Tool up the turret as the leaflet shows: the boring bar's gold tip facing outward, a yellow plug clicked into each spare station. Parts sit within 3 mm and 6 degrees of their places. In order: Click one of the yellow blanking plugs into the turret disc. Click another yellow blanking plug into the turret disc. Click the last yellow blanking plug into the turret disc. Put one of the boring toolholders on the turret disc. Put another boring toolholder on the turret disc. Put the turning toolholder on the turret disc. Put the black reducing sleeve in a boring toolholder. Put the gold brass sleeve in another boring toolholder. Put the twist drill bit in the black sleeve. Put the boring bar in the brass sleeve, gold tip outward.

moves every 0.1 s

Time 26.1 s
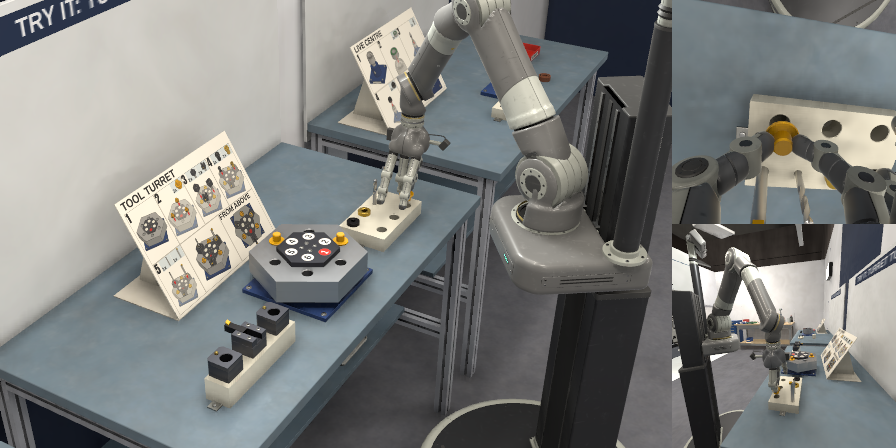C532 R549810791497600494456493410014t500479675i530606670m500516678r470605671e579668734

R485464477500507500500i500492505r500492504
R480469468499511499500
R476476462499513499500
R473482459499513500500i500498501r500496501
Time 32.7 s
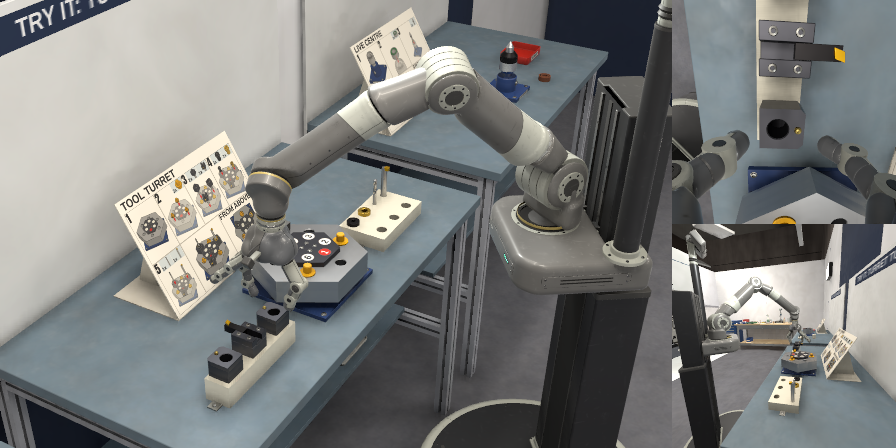C532 R468801658497600502414497551067t500453676i530624657m500544678r470624657e553679658

R500504501
R500508501
R500514500
R500517499
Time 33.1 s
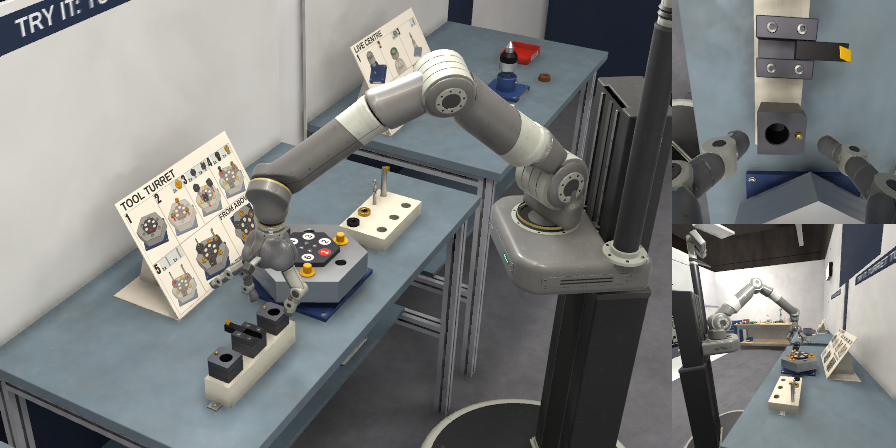C532 R467805658497600502414497550067t500453676i530624657m500544678r470624657e551680658

R500517500
R500514500t500504500m500496500e496507495
R500509500t500505500m500495500
R500505499m500495500
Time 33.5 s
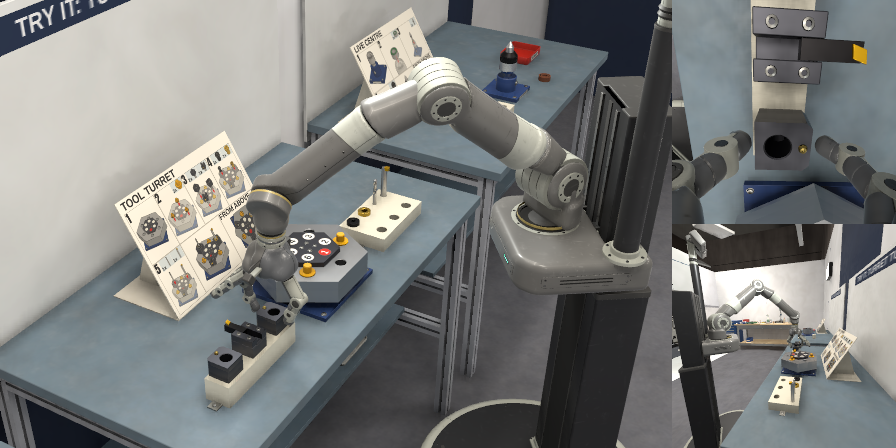C532 R468811658497600502414497550063t500456676i530624657m500542678r470624657e549684656

R500502501t500505500m500495500
Rt500505500m500495500
Rm500495500
Rt500501500m500495500
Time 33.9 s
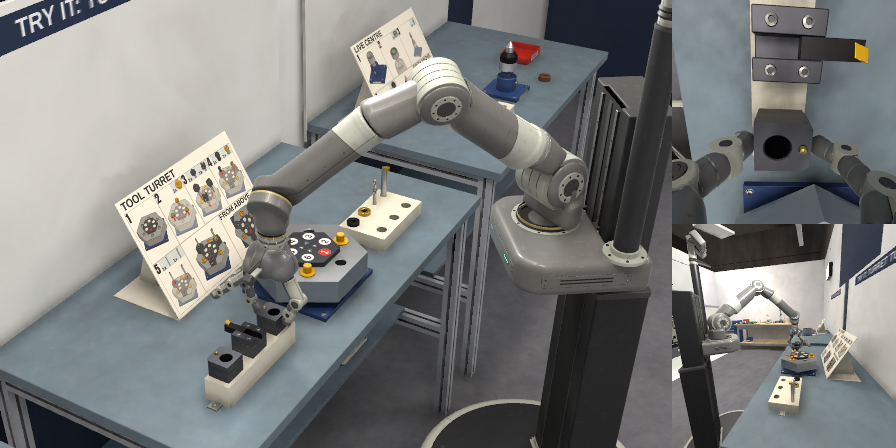C532 R468812658497600502414497550052t500460676i530624657m500536678r470624657e549684656

Rt500499500m500495500
Rt500503500m500495499
Rt500512498i500496503m500484496r500495504
Rt500520495i500493506m500473491r500493506
R500499500t500522494i500493506m500470489r500492506
R500495500t500522494i500492506m500469489r500492506
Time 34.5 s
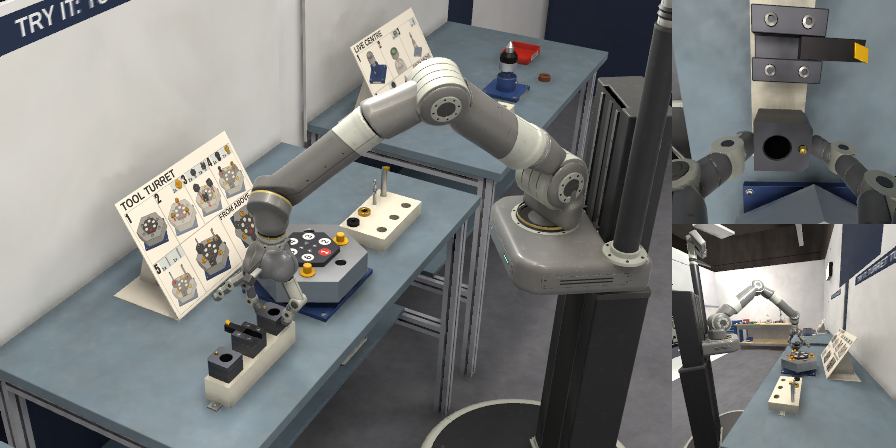C532 R468812658497600502414497550048t500462675i530619662m500533678r470618662e549684656

R500488500i500492506r500492506
R500478500i500492506r500492505
R500468500i500492505r500492505
R500456502i500492505r500492505
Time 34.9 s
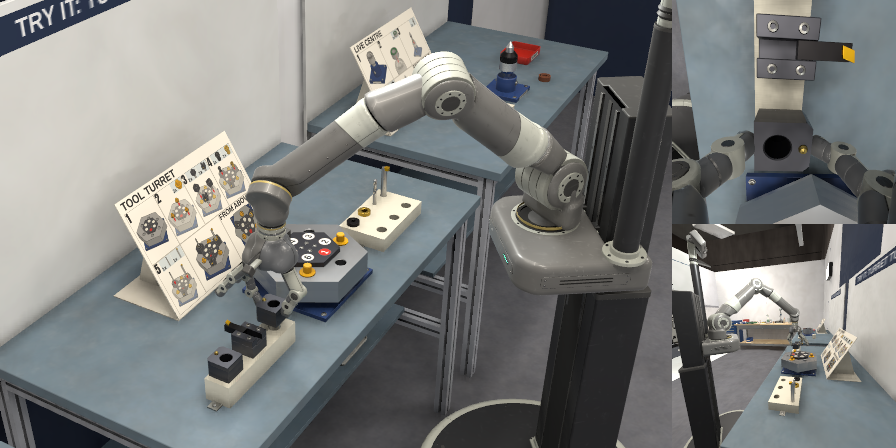C532 R468806658497600502414497550048t500462676i530611668m500533678r470609668e552680657

R501451505500502500500r500492505
R504453517500506500500i500493504r500492505
R507460529500511499500r500491504
R509470541500515499500
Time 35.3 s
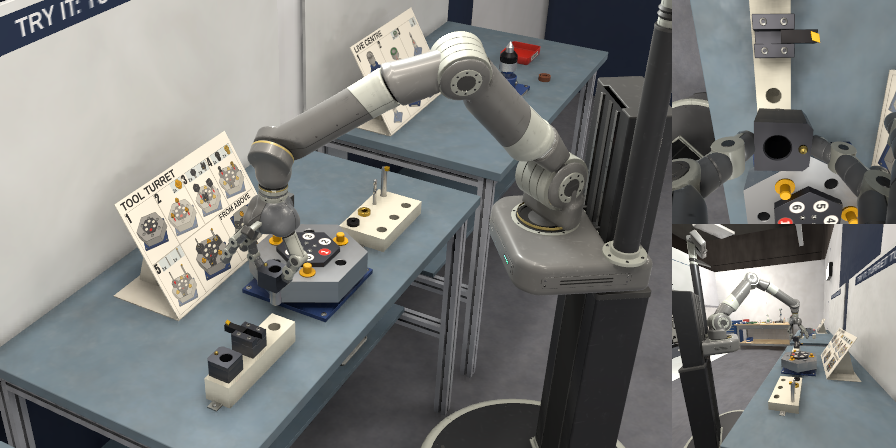C532 R469785665497600502419496558048t500462676i530601674m500533678r470599674e560672662

R510479547500516500500
R511486549500517500500i500498501r500499501
R511489549500518499500
R512493550500518499500
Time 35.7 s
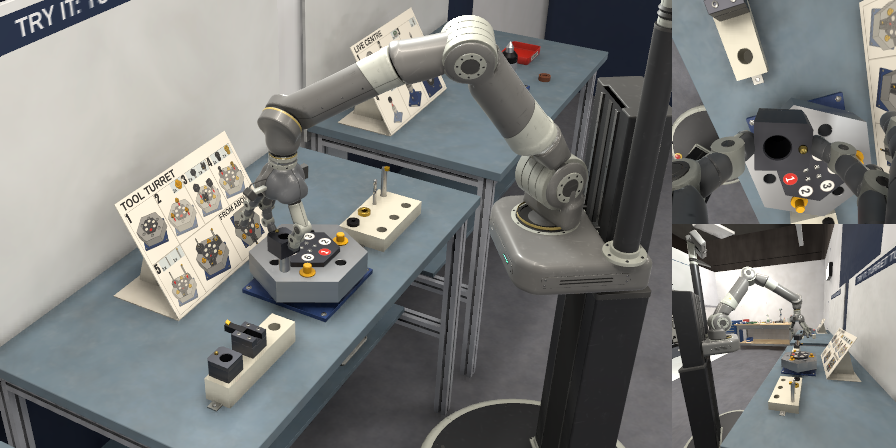C532 R474779686498600502437497578048t500462676i530599675m500533678r470595676e563667669

R512495549500518500500
R511496549501518500500
R511498549501517500500
R511500549500517500500
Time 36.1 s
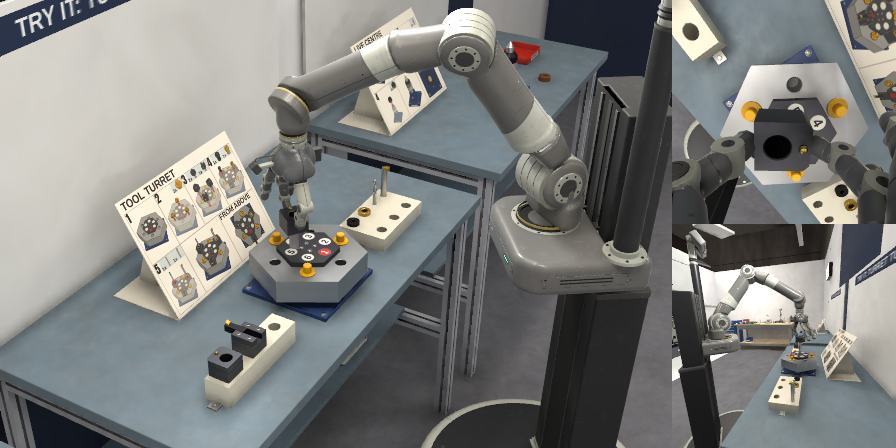C532 R479779708498600503461497592048t500462676i530599675m500533678r470595676e563666674

R512500549500518500500e492503509
R512502549500518500500e490505509
R511505547501517500500e489506512
R510509543501515500500
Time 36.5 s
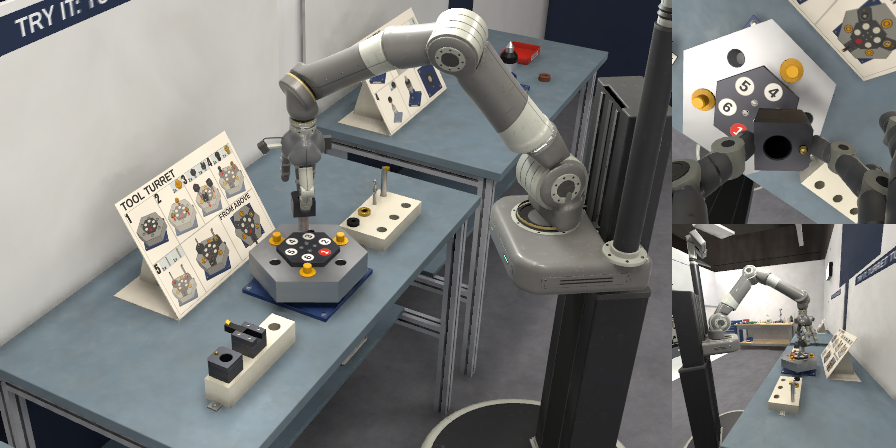C532 R483781727499600503484497599048t500462676i530599675m500533678r470595676e559668679

R508512534500512500500
R506512520500508500500
R503510509501504500500
R501504502
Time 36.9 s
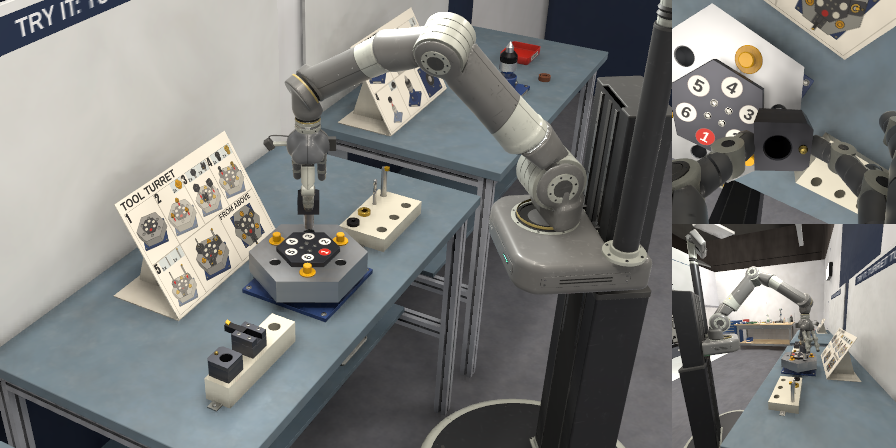C532 R486787740500600503500497600048t500462676i530599675m500533678r470595676e554672683

hold
hold
hold
R501497500
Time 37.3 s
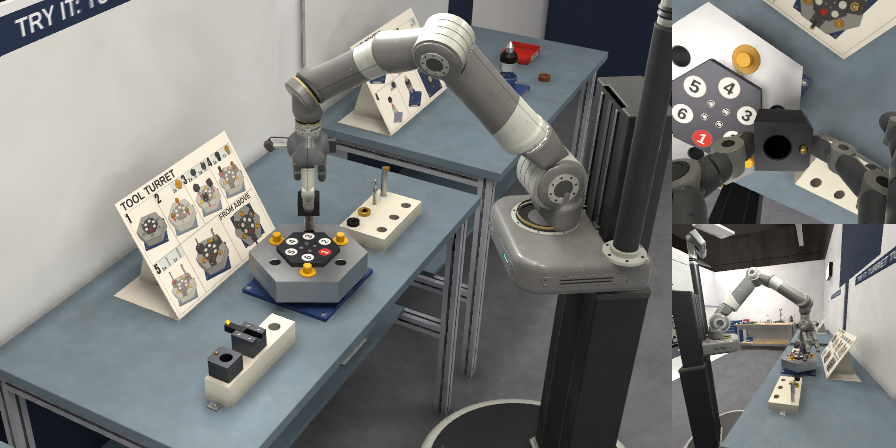C532 R486788740500600504501496600048t500462676i530599675m500533678r470595676e554672683

hold
hold
hold
hold
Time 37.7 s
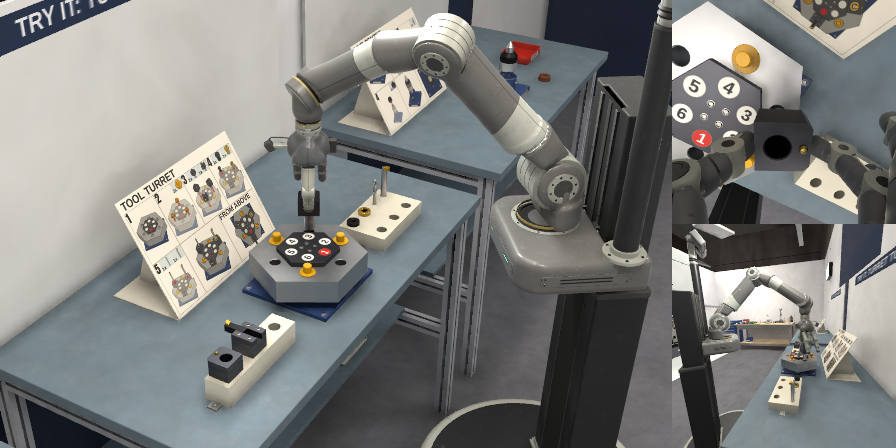C532 R486788740500600504501496600048t500462676i530599675m500533678r470595676e554672683

R501499499
R501501499499500501500
R501504499
R500506500
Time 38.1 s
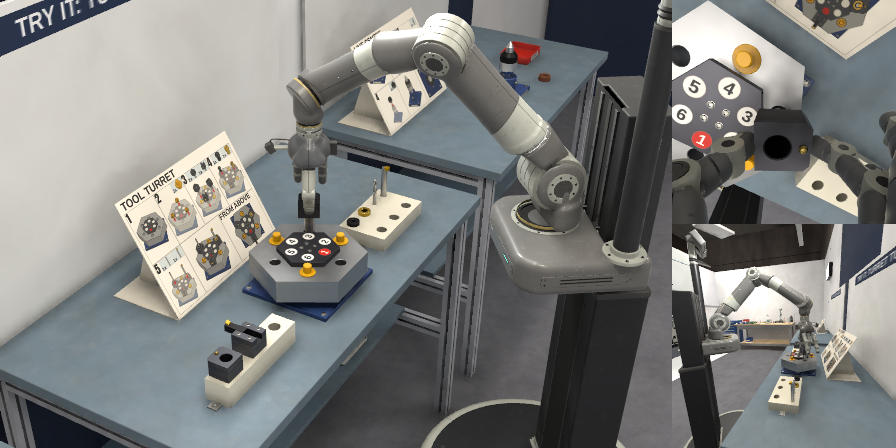C532 R487790740500600503501497600048t500462676i530599675m500533678r470595676e553672683

R500509500
R500512500
R501514500
R501513500
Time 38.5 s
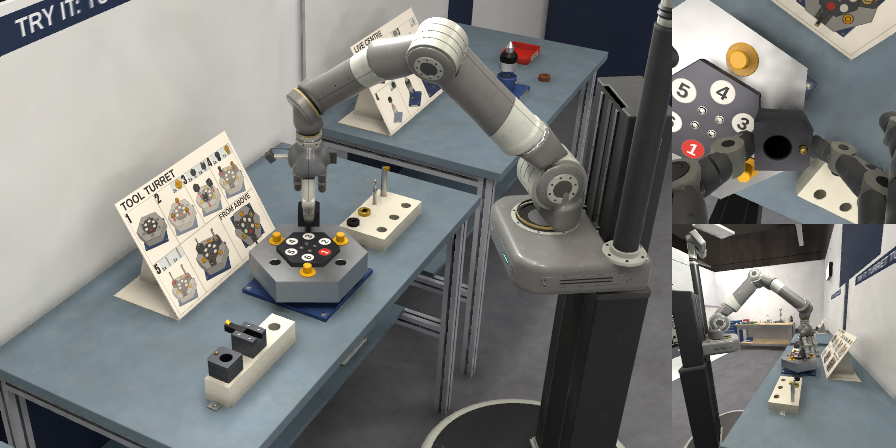C532 R487797740500600503501497600048t500462676i530599675m500533678r470595676e550675684

R501511499
R501510499
R501507500
R501505500
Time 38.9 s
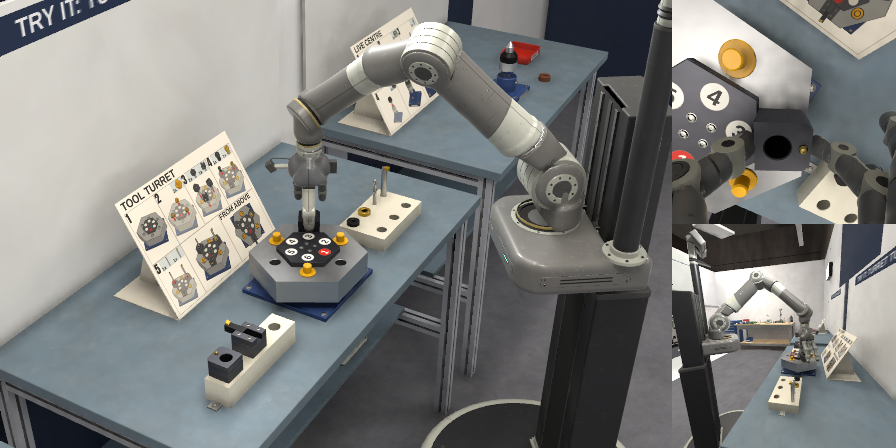C532 R487802740500600503501497600048t500462676i530599675m500533678r470595676e548677684

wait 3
R501501500t500511498m500484496
R501500500t500499500m500499500
R501499500t500498500m500501500
Rt500497500m500502500
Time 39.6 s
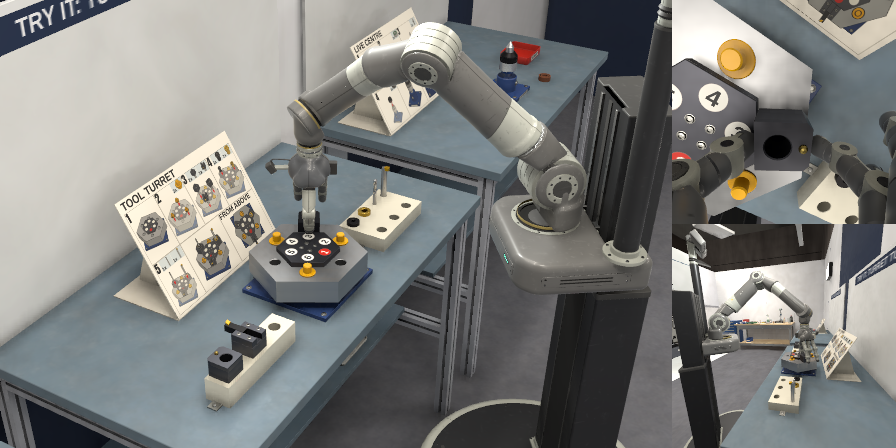C532 R487803740499600503501497600050t500461676i530599675m500534678r470595676e548677684

Rt500497500m500503500
Rt500492500i500507496m500509500r500508496
Ri500515491m500509500r500517491
R499497500t500496500i500520487r500523486
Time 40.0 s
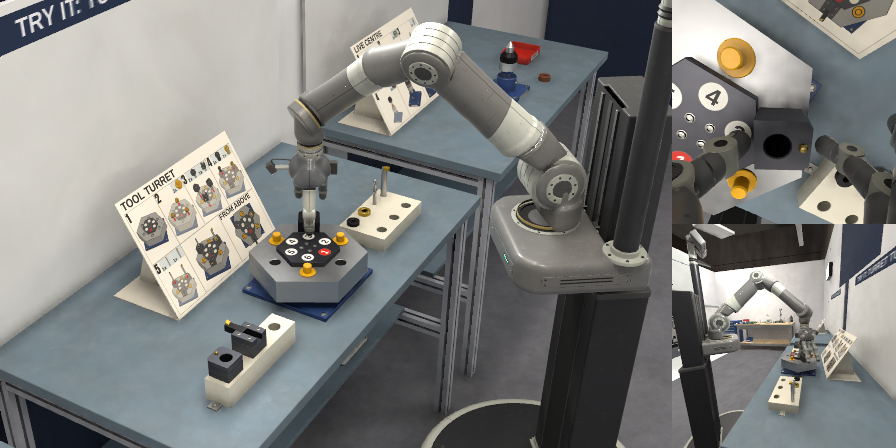C532 R487803740499600503501497600066t500454676i530608670m500543678r470606671e548677684

R500490500m500503500r500519487
R499483496500499500500i500511491
R494480483500496500500i500507494r500508493
R489482468500492500500i500505495
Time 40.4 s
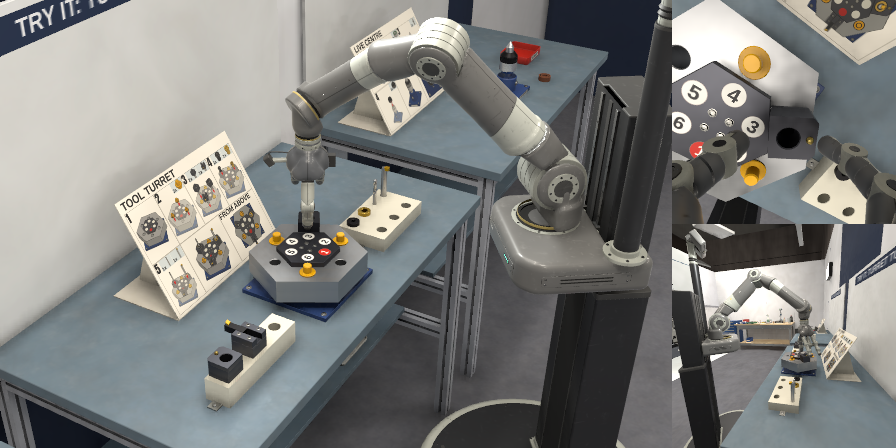C532 R486796737499600503498497600068t500453676i530621660m500544678r470621660e551674683

R486488456500489499500i500503497
R484493451500488499500
R482497449500487500500r500501499
R482498449500487500500
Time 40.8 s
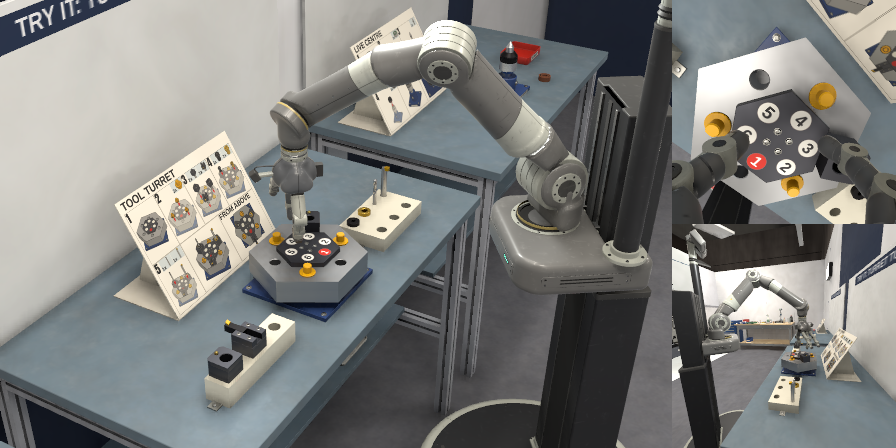C532 R477792713499600503477497597068t500453676i530624657m500544678r470624657e554672675

R483498448500487500500i500501500
R483499449500488500500
R483499449500488500500
R483500449500487500500
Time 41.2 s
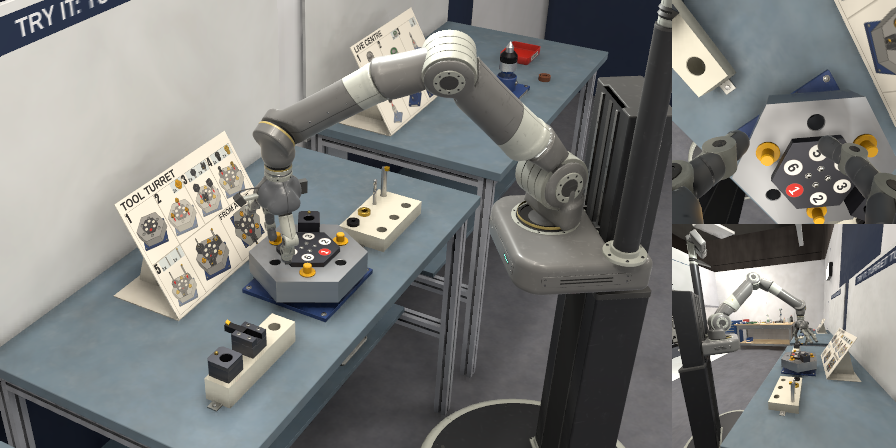C532 R471792693498600503461496592068t500453676i530625657m500544678r470625657e554674667

R483500449499487500500
R483500449499487500500
R483500449500487500500
R483501449500487500500e494515481
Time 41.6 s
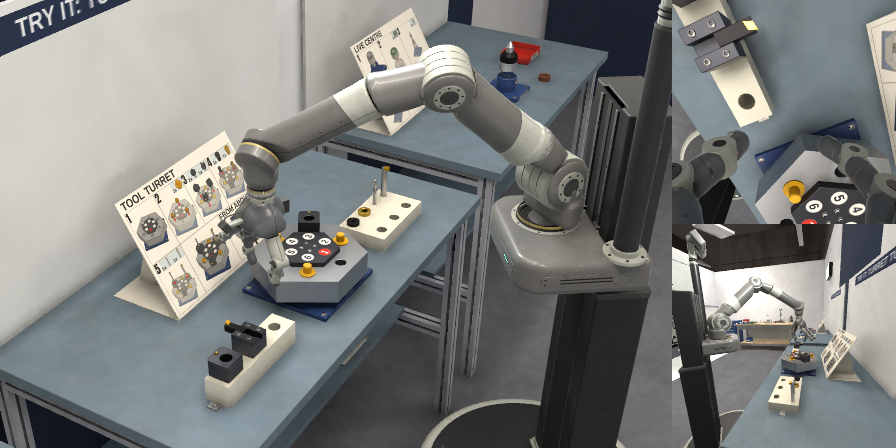C532 R462792667498600503441497581068t500453676i530625657m500544678r470625657e552679660

R483502449500488500500
R483502450500488500500
R483502450499487501500
R483504450499487501500
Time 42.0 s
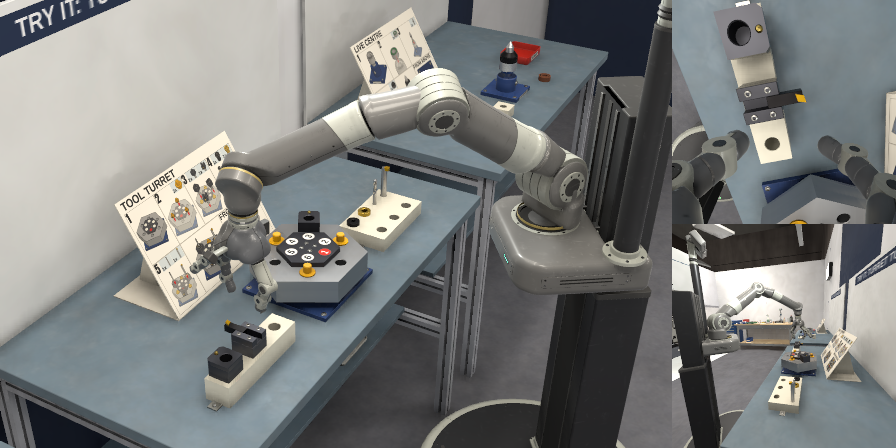C532 R454793645498600503426497568068t500453676i530625657m500544678r470625657e548687652

R483506450500488500500
R483509451500488500500
R485512456499489501500
R488513465499491501500
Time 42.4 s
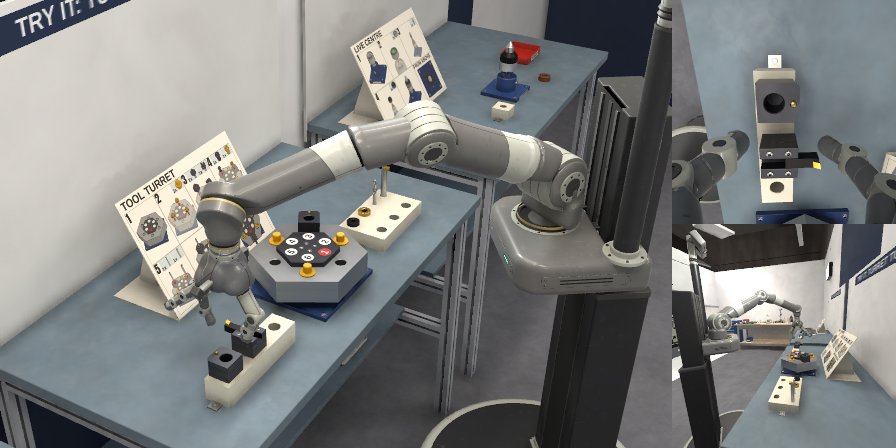C532 R447797624498600502416497554068t500453676i530625657m500544678r470625657e542700646

R492513479499494501500
R496511491
R498505497
hold
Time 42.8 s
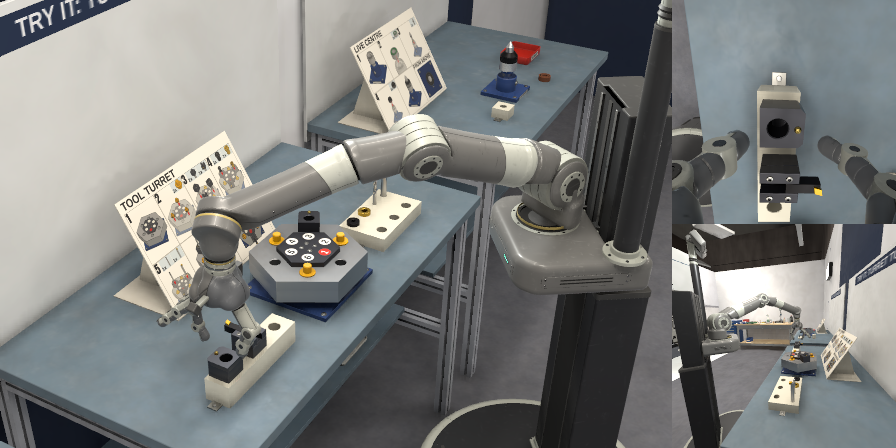C532 R445801620497600502414496550068t500453676i530625657m500544678r470625657e540707644

hold
hold
hold
hold
R500500501
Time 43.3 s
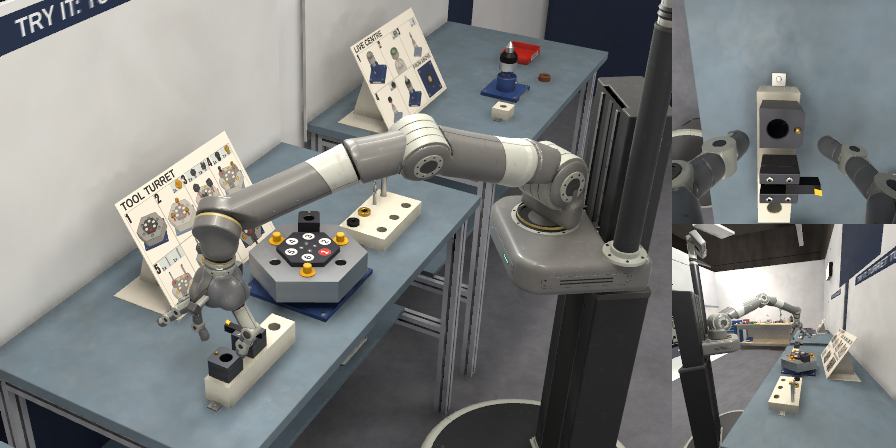C532 R445801620497600502414496551068t500453676i530625657m500544678r470625657e540706644

hold
hold
R499504500
R499509500
